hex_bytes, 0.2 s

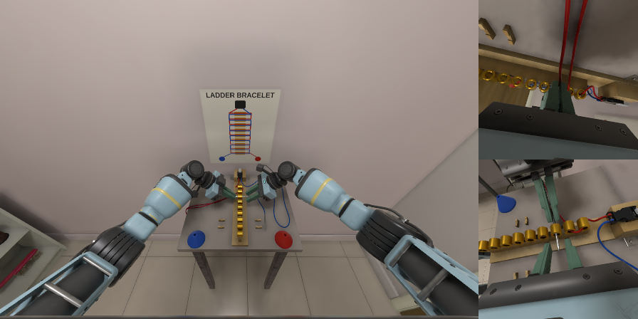R 42 567 427, -71 70 0, 0 0 100, 26. L -29 564 428, 70 71 0, 0 0 100, 3. Base. Head 0 40. Camera 621, 0 64 77, 100 0 0

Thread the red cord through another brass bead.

8018008008007E4800FEF800800800800800800FEF800800800800800
